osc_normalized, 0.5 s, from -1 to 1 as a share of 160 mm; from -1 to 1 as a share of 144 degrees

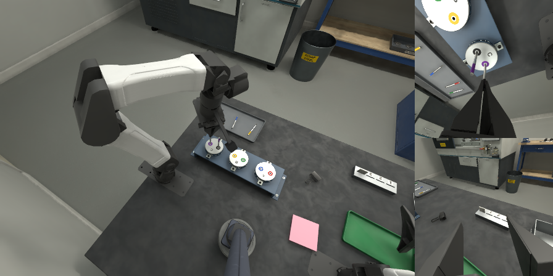R 283 -369 128, 80 53 -27, 58 -81 14, 75. L 220 211 116, 17 20 -97, -75 66 1, 4. Camera -99 36 633, 48 28 -83, 51 -86 0

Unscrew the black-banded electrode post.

[0.000, 0.000, 0.000, 0.000, 0.000, 0.000, -1.00, 0.000, 0.001, 0.000, 0.000, -0.002, 0.184, 0.98]
